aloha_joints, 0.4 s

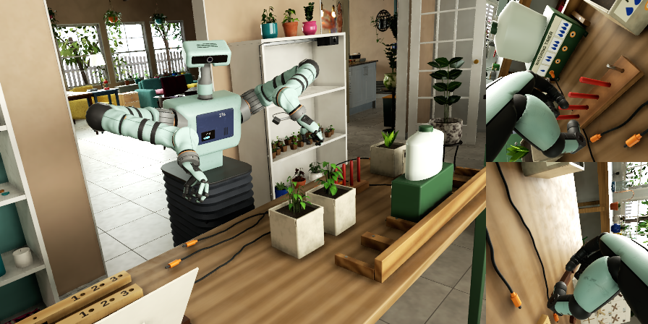R joints 102 89 -99 116 69 -72 62, 549 -380 150, 12 -52 -85, 97 23 -1, 11, tips 15 23 90, 14 56 91, 6 37 62. L joints 120 52 -98 103 114 -107 116, 531 146 199, -16 29 -94, -97 -24 9, 11, tips 14 -23 91, 15 -56 92, 5 -37 62. Torso joints 205. Base. Camera 1474 -848 564, -78 56 -29, 60 79 -9
[2.101, 0.911, -1.711, 1.806, 1.983, -1.860, 2.023, 0.13, 0.014, -0.023, 0.091, 0.015, -0.056, 0.092, 0.005, -0.037, 0.062, 1.781, 1.553, -1.727, 2.027, 1.202, -1.248, 1.084, 0.13, 0.015, 0.023, 0.090, 0.014, 0.056, 0.091, 0.006, 0.037, 0.062, 0.205, 0.000, 0.000, 0.000]

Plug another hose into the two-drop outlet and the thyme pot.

[1.991, 0.841, -1.876, 1.972, 1.743, -1.899, 2.191, 0.13, 0.014, -0.023, 0.090, 0.014, -0.056, 0.091, 0.005, -0.037, 0.062, 1.628, 1.515, -1.793, 1.827, 1.001, -1.047, 1.102, 0.13, 0.015, 0.023, 0.090, 0.014, 0.056, 0.091, 0.006, 0.037, 0.063, 0.205, 0.000, 0.000, 0.000]
